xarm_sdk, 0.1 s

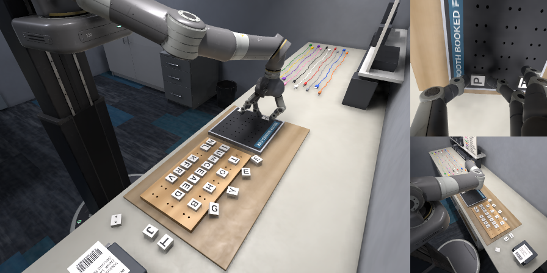R 604 390 840, 0 0 -100, -99 15 0, 36, tips 0 -31 175, 30 98 175, 0 28 178, -30 98 174. Camera 755 -492 1373, -36 71 -60, 90 44 -2
arm.set_servo_cartesian([603.8, 389.8, 840.1, -179.8, 0.1, -98.7])
arm.set_gripper_position(198)
arm.move_thumb(0.0, -30.7, 175.5)
arm.move_index(30.3, 98.4, 175.1)
arm.move_middle(0.0, 28.1, 177.8)
arm.move_ring(-30.3, 97.9, 174.5)

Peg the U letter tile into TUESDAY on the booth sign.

arm.set_servo_cartesian([598.8, 367.7, 860.9, -179.9, 0.0, -98.7])
arm.set_gripper_position(206)
arm.move_thumb(0.0, -31.2, 175.4)
arm.move_index(30.3, 114.4, 165.1)
arm.move_middle(0.0, 28.4, 177.9)
arm.move_ring(-30.3, 117.9, 162.5)
